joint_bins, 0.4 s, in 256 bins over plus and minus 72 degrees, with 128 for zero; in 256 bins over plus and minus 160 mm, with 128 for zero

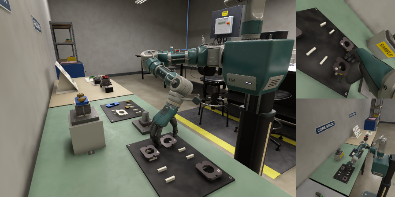R joints 88 39 -107 126 46 -77 92, 445 -42 22, -12 -3 -99, 99 6 -12, 67, tips 15 6 125, 21 87 125, 4 88 125, -13 90 122, -28 90 109. Torso joints 691. Base. Camera 781 460 390, -43 -85 -31, -89 46 -3

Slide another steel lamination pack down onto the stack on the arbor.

127 128 127 127 127 129 128 181 128 128 128 128 128 128 128 128 128 128 128 128 128 129 128 129 128 128 128
